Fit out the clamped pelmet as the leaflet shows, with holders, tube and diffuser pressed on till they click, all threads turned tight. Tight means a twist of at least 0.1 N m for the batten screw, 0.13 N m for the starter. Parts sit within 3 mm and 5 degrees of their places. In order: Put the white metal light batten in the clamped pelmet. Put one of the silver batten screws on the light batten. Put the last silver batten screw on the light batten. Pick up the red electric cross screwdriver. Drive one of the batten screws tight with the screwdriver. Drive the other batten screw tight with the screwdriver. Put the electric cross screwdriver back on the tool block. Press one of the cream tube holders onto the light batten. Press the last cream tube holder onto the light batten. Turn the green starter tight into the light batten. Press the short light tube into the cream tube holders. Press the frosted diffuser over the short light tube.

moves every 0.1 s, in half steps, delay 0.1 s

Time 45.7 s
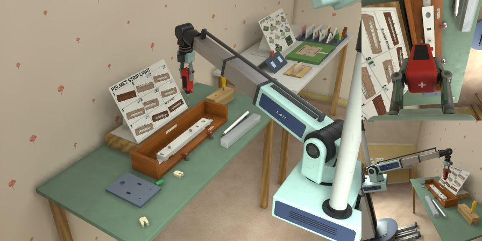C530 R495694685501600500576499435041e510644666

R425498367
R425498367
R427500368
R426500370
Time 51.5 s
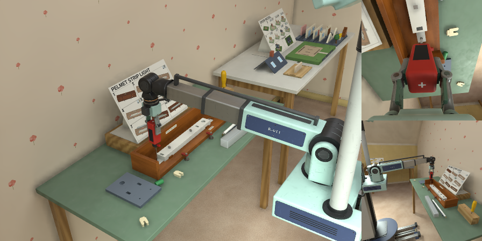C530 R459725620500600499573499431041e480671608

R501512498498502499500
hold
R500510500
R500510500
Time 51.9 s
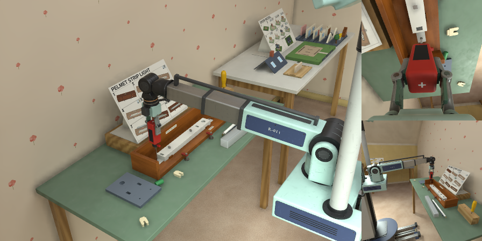C530 R459725620500600499572500431041e480671608

R500512500498502499500
hold
R500510500498502499500
R500510500
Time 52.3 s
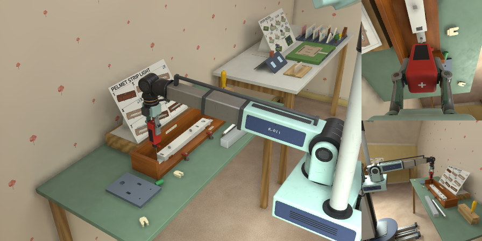C530 R459725620500600499572499430041e480671608

R500512500498502499500
hold
hold
R499500502500500500500
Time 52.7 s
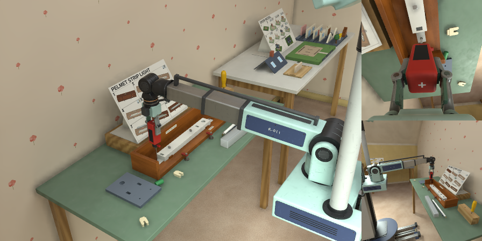C530 R459725620500600499572499430041e480671608

hold
hold
hold
hold
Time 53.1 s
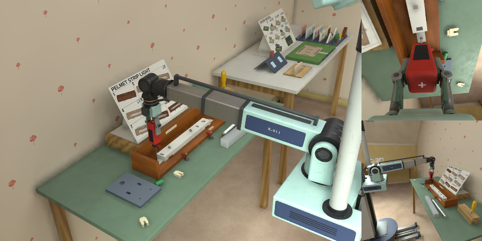C530 R459725620500600499573499432041e481671608

hold
R500500500500502500500
R500500500500498500500
hold
R500498500
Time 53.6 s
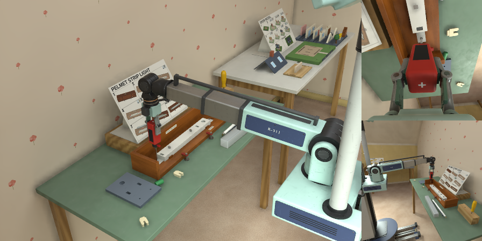C530 R459725620500600499574499432041e480671608

R500496500
R500494500
R500490500
R500488500
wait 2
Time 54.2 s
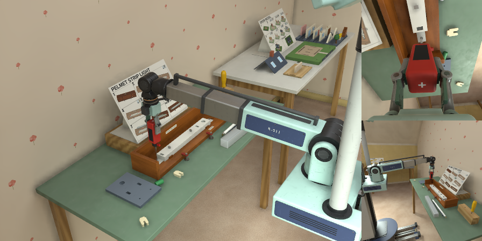C530 R459724620500600499574499432041e480670608

hold
R502466501
R507434508
R528420536
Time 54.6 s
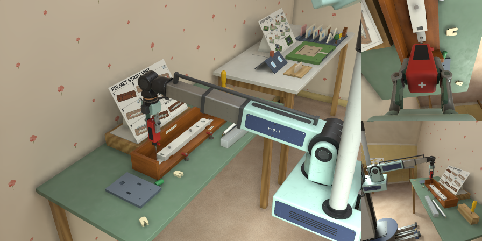C530 R459719621500600499574499432041e481666609

R551430569
R570456596
R581476609500498500500
R584494613
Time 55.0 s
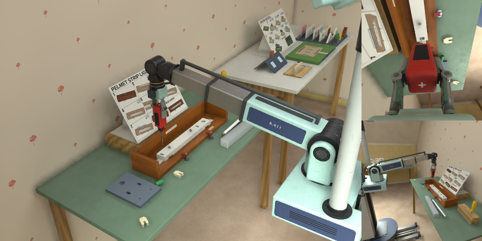C530 R470710636500600498574499433041e490658622

R585500616
R585502616
R585500616501498498500
R585500616
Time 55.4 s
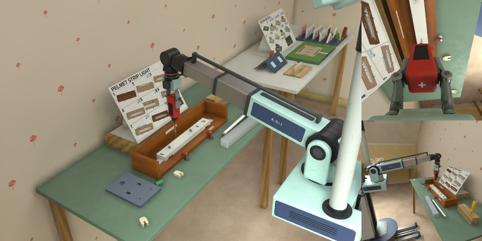C530 R485710657500600498575499433041e503658640

R585502616
R585502616
R585502616502498501500
R585500616
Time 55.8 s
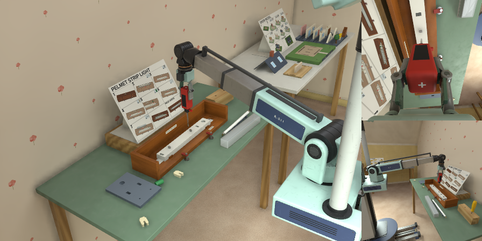C530 R501711678500600499575499434041e516658659

R585500616501498498500
R586502614
R584506613
R579514605
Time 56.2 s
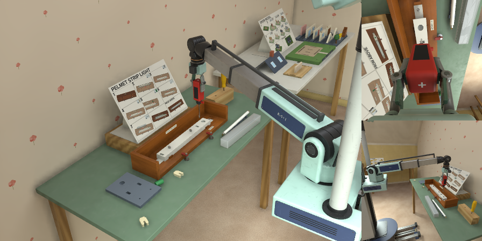C530 R516712699501600499576499435041e528659678

R568522592
R547540563
R526550535
R511538513
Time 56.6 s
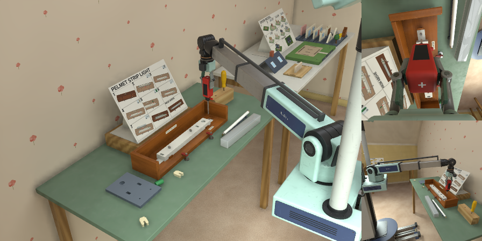C530 R526718712501600499576499435041e536665690

hold
R500502500
hold
R500498500500498500500
hold
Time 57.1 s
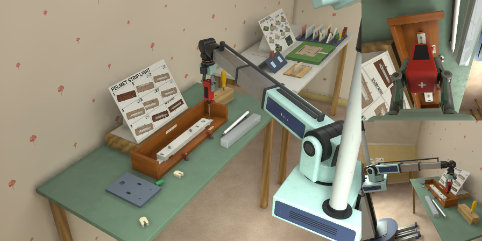C530 R526721712501600499576499435041e537667691

hold
hold
R501502498
R501508498
R501510498499500502500
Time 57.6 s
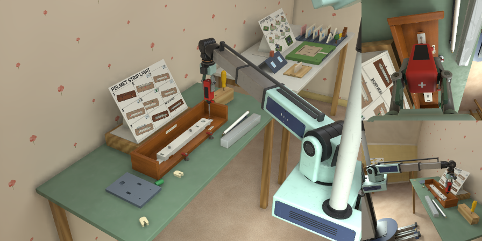C530 R526721712501600499576499435041e537667691

R501512498
R500510500
R500512500
R500508500
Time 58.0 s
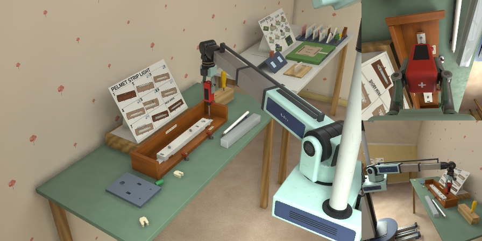C530 R526724712500600499576499435041e537669691

R499506497
R501504498500500500500
R500498500
hold
